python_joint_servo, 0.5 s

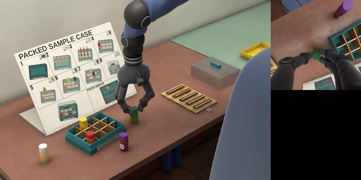R joints 115 5 -111 108 -65 18 117, 627 147 66, 0 0 -100, 25 97 0, 16, tips 0 -21 176, 15 16 178, -15 20 178. Torso joints 551. Camera -566 768 916, 77 -40 -50, -47 -88 -2
arm.servo_j([2.008, 0.094, -1.935, 1.889, -1.140, 0.312, 2.035])
arm.gripper.move(0.016)
arm.move_thumb(0.000, -0.021, 0.176)
arm.move_index(0.015, 0.016, 0.178)
arm.move_middle(-0.015, 0.020, 0.178)
torso.move(0.551)

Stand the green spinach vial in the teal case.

arm.servo_j([2.060, 0.028, -1.884, 1.804, -1.175, 0.405, 2.030])
arm.gripper.move(0.000)
arm.move_thumb(0.000, -0.014, 0.173)
arm.move_index(0.015, 0.012, 0.176)
arm.move_middle(-0.015, 0.013, 0.176)
